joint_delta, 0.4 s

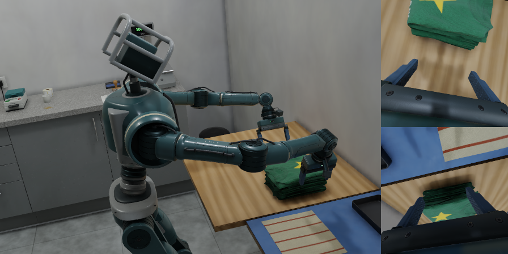R joints 82 30 -91 51 -70 74 106, 609 -197 129, 0 39 -92, -100 -1 0, 88. L joints 70 27 -71 50 98 -76 -73, 604 158 105, 0 -49 -87, -100 0 1, 109. Torso joints 451. Base. Camera -27 -1456 970, 15 91 -39, 97 -20 -11

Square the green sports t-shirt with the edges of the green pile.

R516439472472461495543480
